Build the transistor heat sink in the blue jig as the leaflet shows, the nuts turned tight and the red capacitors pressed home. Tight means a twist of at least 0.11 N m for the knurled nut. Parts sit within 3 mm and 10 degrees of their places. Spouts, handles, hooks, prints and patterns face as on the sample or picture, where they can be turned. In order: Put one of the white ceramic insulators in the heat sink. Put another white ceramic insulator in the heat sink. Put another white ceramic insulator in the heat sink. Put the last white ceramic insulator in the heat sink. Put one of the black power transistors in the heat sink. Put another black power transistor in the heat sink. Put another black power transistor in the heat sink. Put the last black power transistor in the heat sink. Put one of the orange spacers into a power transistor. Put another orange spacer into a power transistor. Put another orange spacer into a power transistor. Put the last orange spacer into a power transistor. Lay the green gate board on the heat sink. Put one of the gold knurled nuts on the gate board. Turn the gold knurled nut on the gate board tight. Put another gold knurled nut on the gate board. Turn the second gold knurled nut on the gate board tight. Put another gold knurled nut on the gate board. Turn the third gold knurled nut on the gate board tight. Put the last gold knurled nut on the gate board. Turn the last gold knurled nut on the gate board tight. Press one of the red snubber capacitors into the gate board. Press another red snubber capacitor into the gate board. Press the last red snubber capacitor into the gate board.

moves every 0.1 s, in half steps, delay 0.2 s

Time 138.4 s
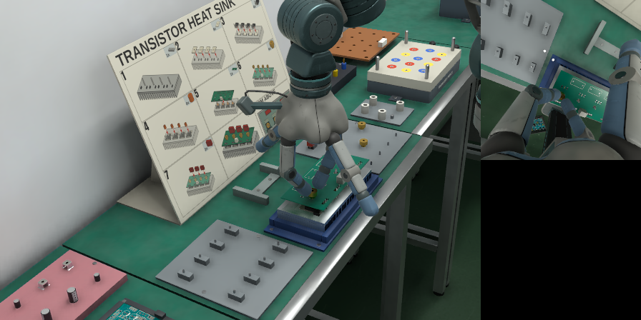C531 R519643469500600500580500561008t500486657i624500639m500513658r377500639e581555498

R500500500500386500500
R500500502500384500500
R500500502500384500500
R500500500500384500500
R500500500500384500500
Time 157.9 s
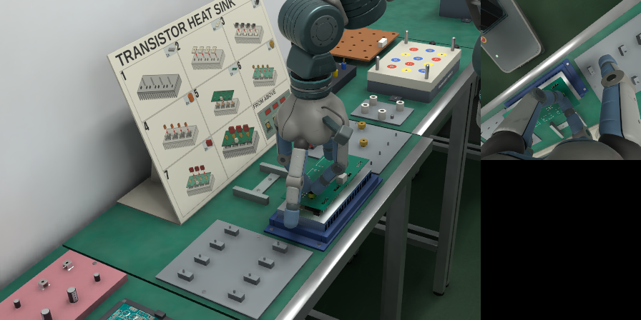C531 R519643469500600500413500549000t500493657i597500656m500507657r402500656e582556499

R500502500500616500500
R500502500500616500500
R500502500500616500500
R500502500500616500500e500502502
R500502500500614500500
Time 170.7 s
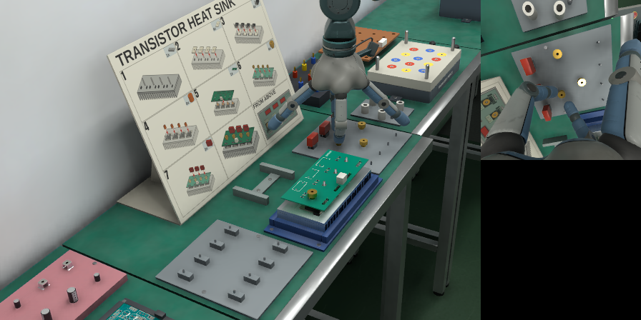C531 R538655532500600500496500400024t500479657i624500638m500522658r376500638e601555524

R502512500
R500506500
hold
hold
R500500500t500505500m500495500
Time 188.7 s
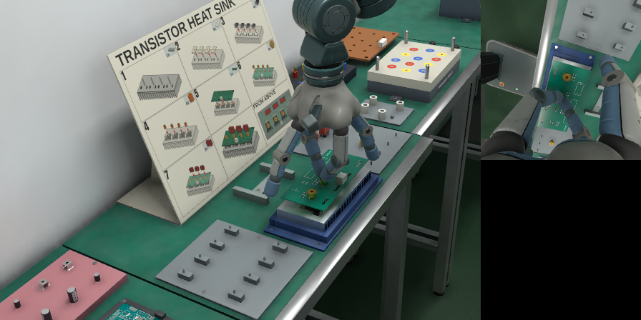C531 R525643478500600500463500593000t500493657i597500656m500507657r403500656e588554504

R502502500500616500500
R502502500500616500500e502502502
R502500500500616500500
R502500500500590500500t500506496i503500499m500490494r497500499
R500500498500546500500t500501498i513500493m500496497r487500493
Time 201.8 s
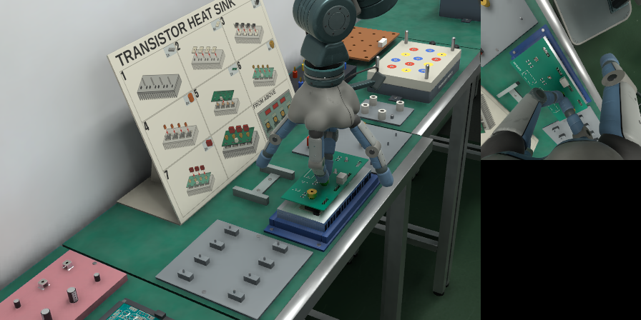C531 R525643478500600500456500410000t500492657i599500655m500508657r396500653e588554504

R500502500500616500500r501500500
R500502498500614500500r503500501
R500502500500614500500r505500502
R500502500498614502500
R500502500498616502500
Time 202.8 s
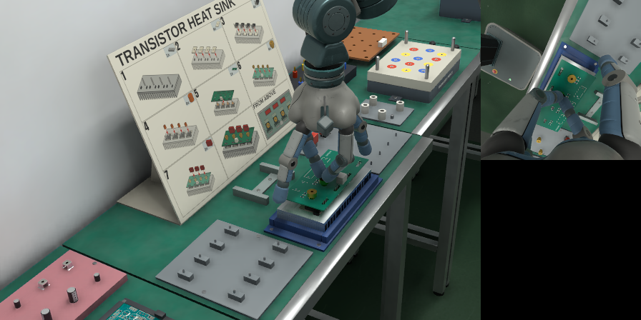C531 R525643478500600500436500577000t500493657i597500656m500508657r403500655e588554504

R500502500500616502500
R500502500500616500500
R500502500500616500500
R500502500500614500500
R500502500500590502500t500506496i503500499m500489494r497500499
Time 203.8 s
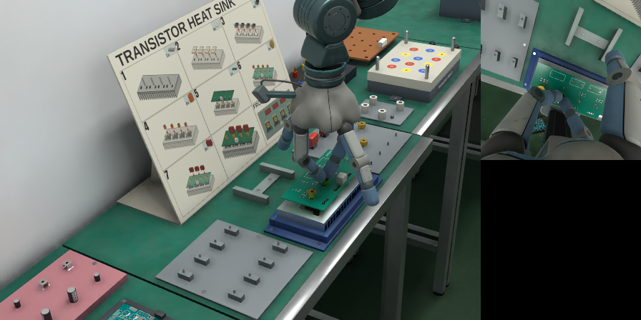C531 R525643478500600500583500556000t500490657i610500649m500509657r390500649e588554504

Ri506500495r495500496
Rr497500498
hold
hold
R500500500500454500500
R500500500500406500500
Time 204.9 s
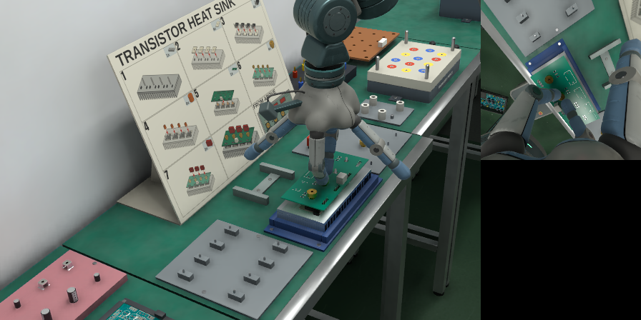C531 R525643478500600500523500597008t500487657i624500638m500514657r376500638e588554504

R500500500500386500500
R500500500500384500500
R500500500500384500500e502506502
R500500500500386500500
R500498502500386500500
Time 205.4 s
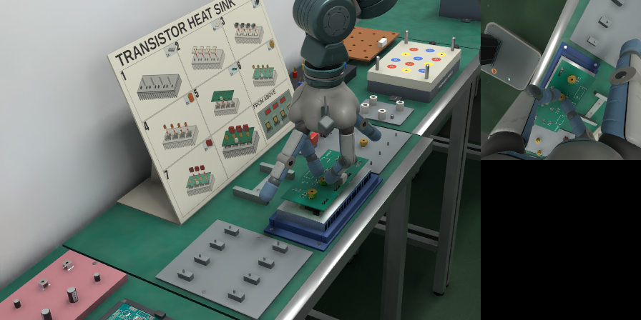C531 R525643478500600500427500569008t500487657i624500638m500514657r376500638e588554504

R500500500500384500500
R500500500500384500500
R500500500500386500500
R500500500500386500500
R500500500500384500500
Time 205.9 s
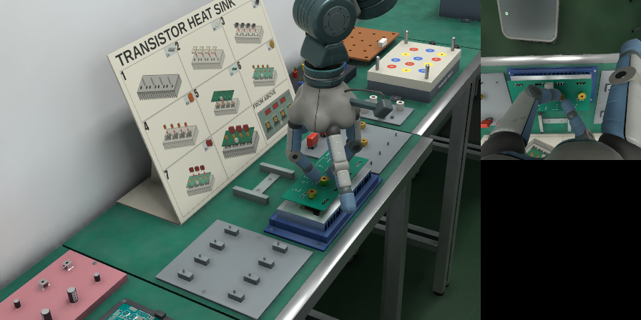C531 R525643478500600500404500471008t500487657i624500638m500514657r376500638e588555504

R500500500500384500500
R500500500502386500500
R500500500502386500500
R500498500500384500500
R500498500500384500500
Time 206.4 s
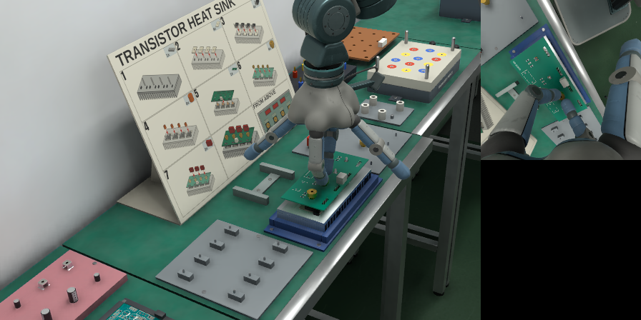C531 R525643478500600500476500403008t500487657i624500638m500514657r376500638e588555504

R500500500500384500500e502506502
R502500500500386500500
R502500502500386500500
R500500500500386500500t500504500m500495500
R500502500500384500500
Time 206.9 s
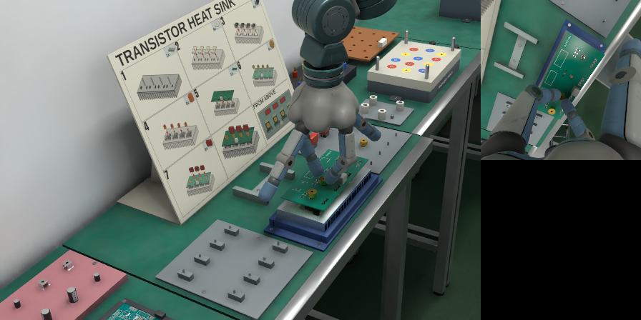C531 R525643478500600500565500424008t500487657i624500638m500514657r376500638e588555504

R500502500500392500500t500504500m500495500
R500500500500432500500t500504500m500495500
R500500500500474500500t500507496i499500500m500488493r501500501
Rt500523484i497500503m500465473r503500503
Rt500536469i493500506m500451447r506500506
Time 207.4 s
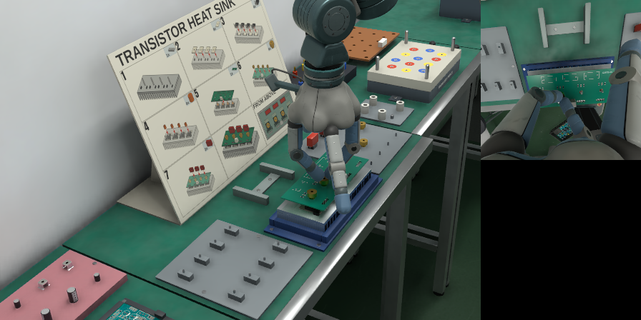C531 R525643478500600500599500515000t500491657i624500638m500509658r376500638e588555504

Rt500539464m500448438r507500506
R500502500500526500500i493500505r508500506
R500502500500570500500i493500505r507500506
R500502500500602500500i493500505r507500505
R500502500500614500500i493500505r507500505
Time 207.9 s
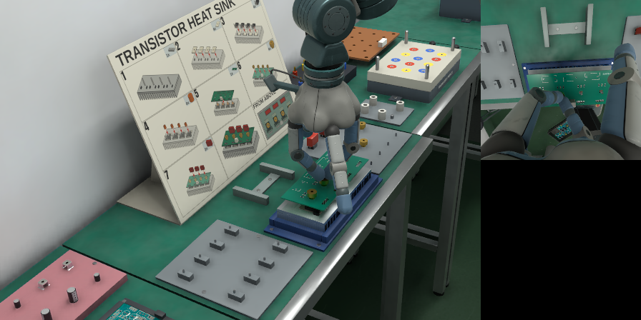C531 R525643478500600500599500511000t500493656i617500644m500507657r383500645e588555504

R500502500500618502500i493500505e502508502
R500502500500618502500i493500504r505500503
R500502500500616500500i493500504
R500502500500616498500
R500502500500616500500i495500503r503500502
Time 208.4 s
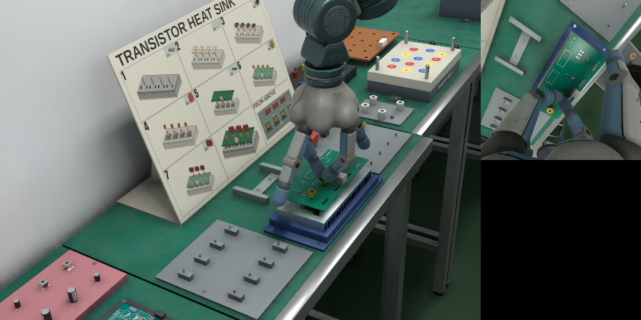C531 R525643478500600500563500423000t500493657i607500651m500507657r392500651e589556505

R500502500502616500500
R500502500502616500500
R500502500500616500500
R500502500500616500500r499500499
R500502500500616500500
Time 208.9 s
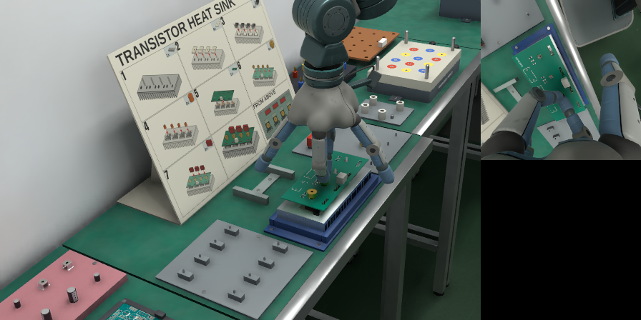C531 R525643478500600500465500406000t500493657i600500655m500507657r396500654e588555504

R500502500500616500500
R500502500500616500500r502500501
R500502500500616500500e502506502
R500502500500616500500r503500502
R500502500500616500500
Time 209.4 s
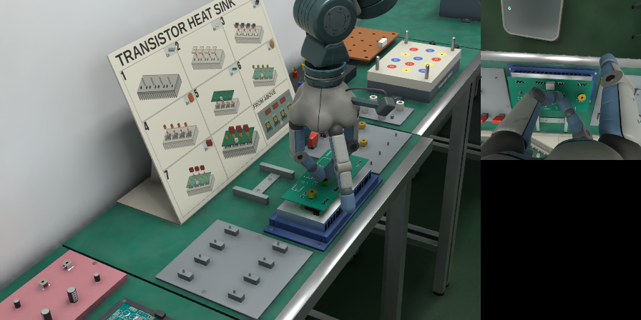C531 R525643478500600500403500474000t500493657i599500655m500507657r396500653e588554504

R500502500500616498500
R500502500500610500500r500500499
R500502500500600500500
R500502500500590500500
R500502500500580500500r504500502
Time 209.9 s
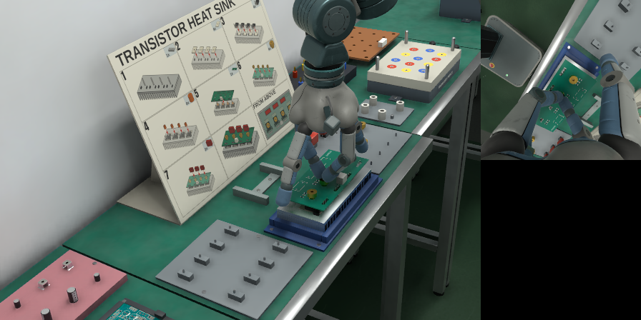C531 R525643478500600500429500570000t500493657i599500655m500507657r399500655e588555504

R500502500500576500500
R500502500500576500500
R500502500500564500500
R500502500500544500500
R500500500500494500500
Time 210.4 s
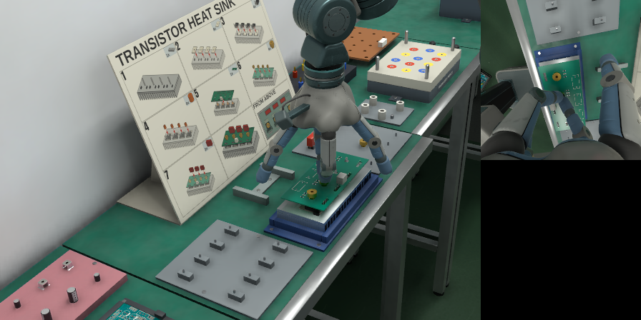C531 R525643478500600500504500600000t500493656i599500655m500507657r402500656e588554504

hold
hold
hold
hold
Ri500500499
Rt500531474i506500497m500455454r494500497
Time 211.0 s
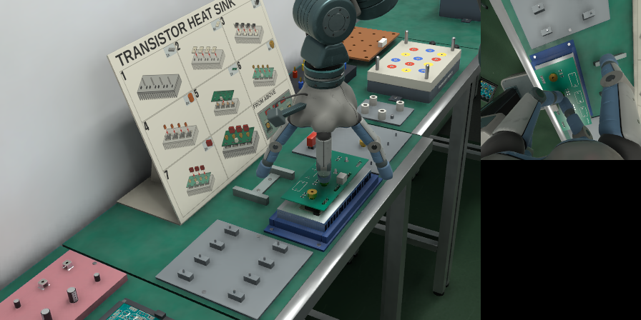C531 R525643478500600501512499599000t500493656i599500655m500507657r403500656e588554504

R500498500t500512491i514500491m500479484r485500491
Rt500494500i517500489m500504499r480500487
Rt500491501i514500490m500509500r486500491
Ri513500490r488500491
Rm500507502r491500493
Rt500499501m500503501r493500494
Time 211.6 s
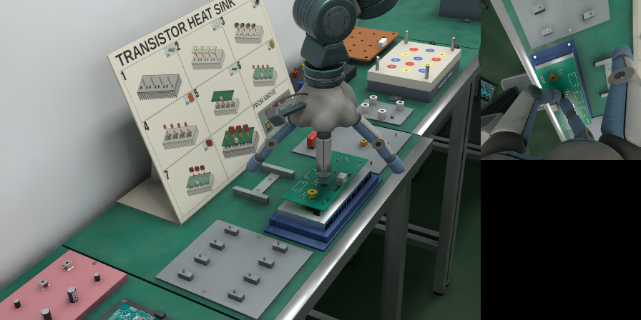C531 R525643478500600501512499599007t500486657i617500644m500512656r384500645e588554504

Ri502500498
hold
hold
R500490502500498500500
R503482506500490500500t500495499m500505500
R509478517500466500500
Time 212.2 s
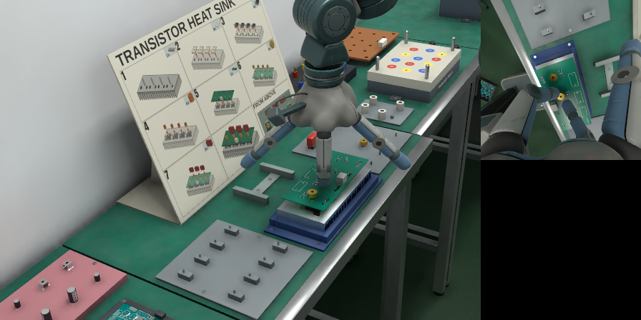C531 R525643478500600501511499599013t500484658i624500638m500516657r376500638e588554504

R514482528500442500500t500496500
R517486536500428500500m500502500
R518492538500424500500
R518496540500426500500
R518498540500426500500
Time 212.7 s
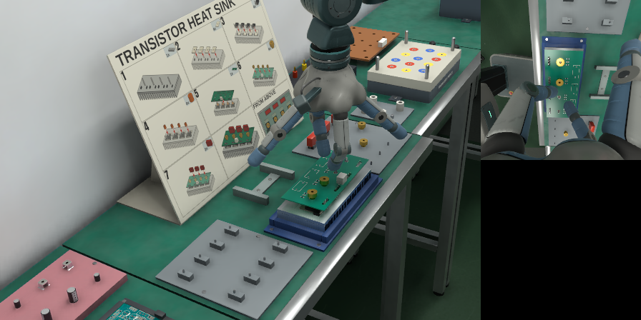C531 R528639483500600500475499597023t500479657i624500638m500521657r376500638e593552507

R520498540500426498500
R520500540500424498500
R518500540500424500500
R518502540500426500500
R518504538502426500500
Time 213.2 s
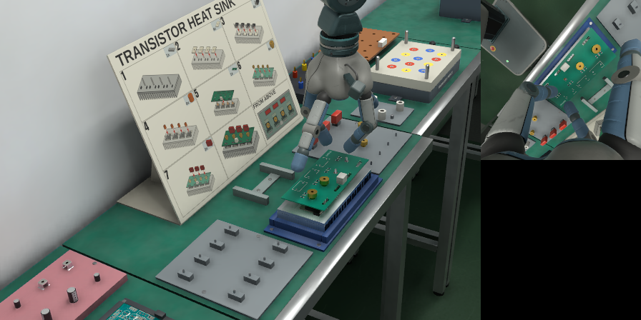C531 R533638495500600500416500554024t500479658i624500638m500521657r376500638e599551512

R520504540502426500500
R520504538500424500500
R518506540500424500500
R518508538500426500500
R518508538502426500500
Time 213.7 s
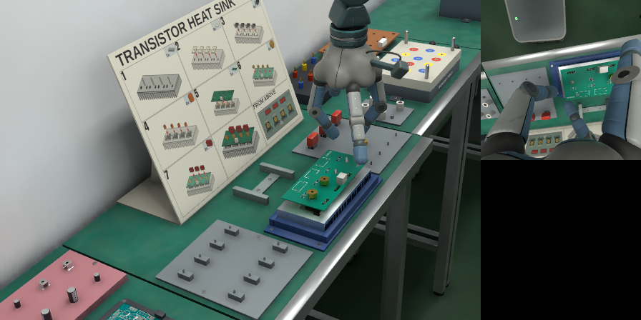C531 R538639505499600499401499489024t500479658i624500638m500521657r376500638e605550515

R520508538502426500500
R518510538500424500500
R518512538500424498500
R518512538500426500500
R518514538500426500500
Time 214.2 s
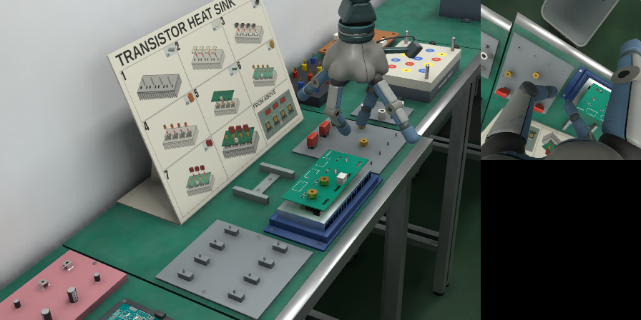C531 R543641515500600499430499428024t500479658i624500638m500521657r376500638e610550518

R517516536502426500500
R517518534502424500500
R517520532500424500500
R515524532500426500500
R512530527500428500500
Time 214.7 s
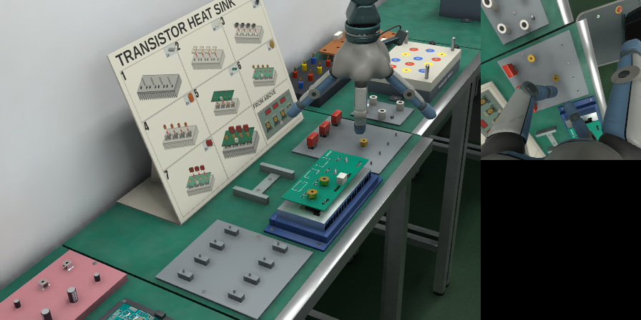C531 R547646525500600500491500400024t500479658i624500638m500521657r376500638e612550521

R509530517500438500500
R505524509500450502500
R503514504502472502500
hold
R500500500500500500500
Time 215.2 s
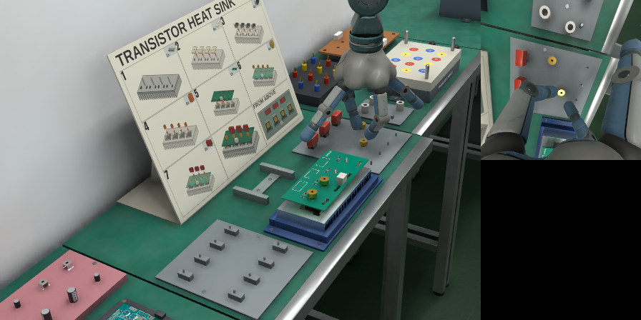C531 R549653530500600499544499410024t500479658i624500638m500521657r376500638e611551523

hold
hold
R500508500e498506502
R500516500e494508503
R500520500e492510503
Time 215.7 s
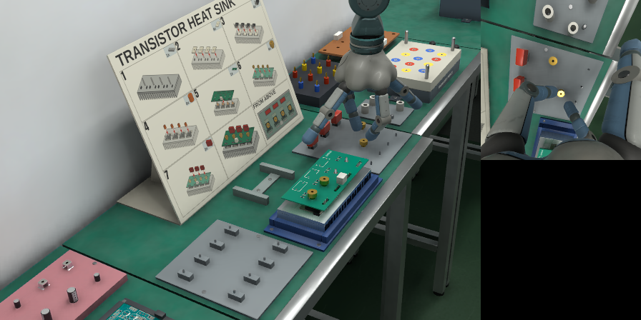C531 R549653530500600500546500411024t500479658i624500638m500521657r376500638e611551522

R500520500e490504501
R500516500e492504501
R500512500
R500506500
hold
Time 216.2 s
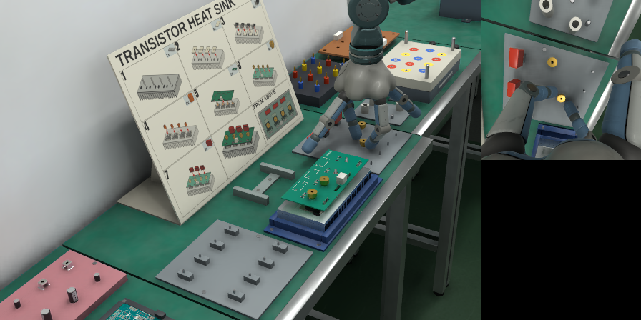C531 R549658530500600500545500411024t500479658i624500638m500521657r376500638e609553523

hold
Rt500505500m500495500
hold
Rt500506500m500495500
Rt500506500m500495500
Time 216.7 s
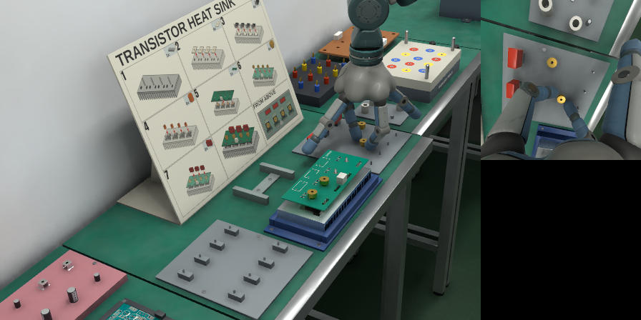C531 R549658530500600500545500411022t500480658i624500638m500520657r376500638e609553523

Rt500506500m500495500
Rt500502498i499500501m500496498r501500501
Rt500501498i496500504r503500502
Ri495500505r503500503
Rm500497498r504500504
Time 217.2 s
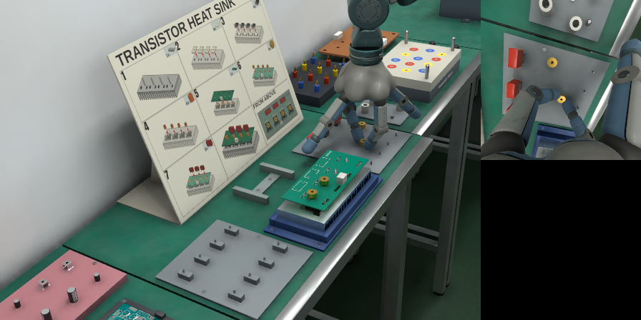C531 R549658530500600500545500411012t500486658i623500639m500516658r376500638e609553523

Ri499500501r505500504
Rr502500502
hold
R500494500t500503498i499500501m500495497r503500502
R500486500t500504498i498500502m500494497r502500502
R497470494500496500500i497500503r503500503
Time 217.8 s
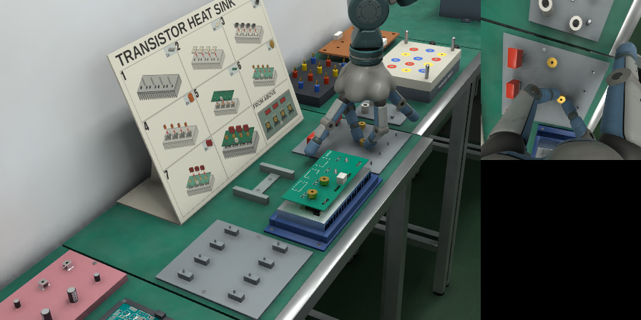C531 R549658530500600500545500411012t500485657i619500642m500516657r381500643e609553523

R493452483500488500500r505500503
R482442460500480500500i497500502r502500502
R470442436500474500500r502500501
R461448415500470500500i498500501r504500502
R458458405500468500500i495500503r502500502
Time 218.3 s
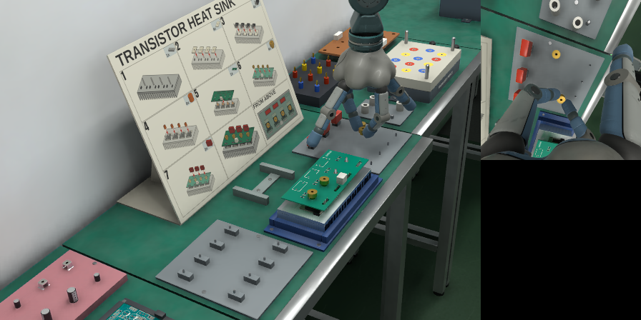C531 R548649526500600500552500415011t500485657i616500645m500515657r387500647e612551522

R455470399500468500500i494500504r505500503
R455480399500468498500i494500504
R457490403500470498500r501500500
R461502413500472500500r502500501
R470512436500478502500
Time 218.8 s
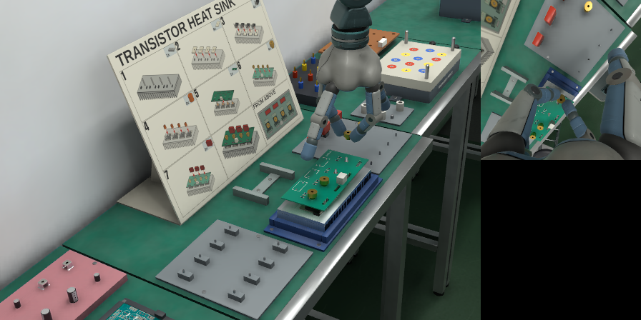C531 R537639501500600500574500433011t500485657i609500649m500515657r392500650e604551515

R485520466498488500500
R496516486498494500500
R500508498
R500502500
hold
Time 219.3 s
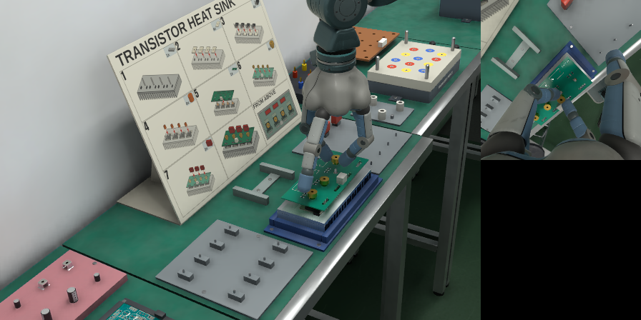C531 R531641487500600500584500445011t500485657i608500651m500515657r393500651e595553509

hold
R500504500
R500508500
R500510500t500503499i501500500m500495498r499500499
R500510500i501500499r498500499
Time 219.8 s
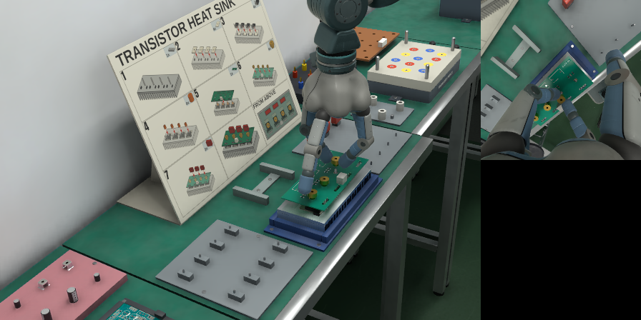C531 R531642487500600500584500446011t500485657i608500651m500515657r393500651e595553509

R500510500i501500499
R500510500500508500500i502500498r498500499
R500506500500546500500
R500502500500588500500m500495498r498500499
R500500500500610500500t500502499
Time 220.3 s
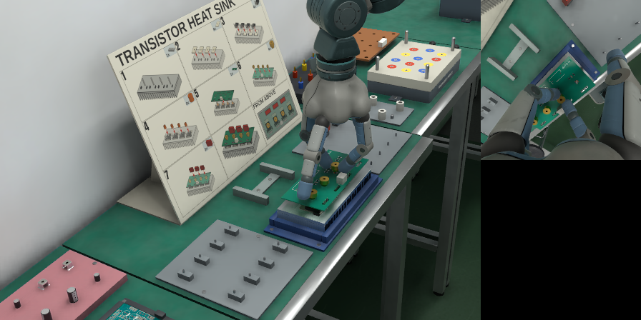C531 R531645487500600500583500444011t500485657i609500650m500516657r391500650e594553509

R498500500500608500500
R494500499500570502500i501500500
Rm500498499r499500499
R488502498
hold
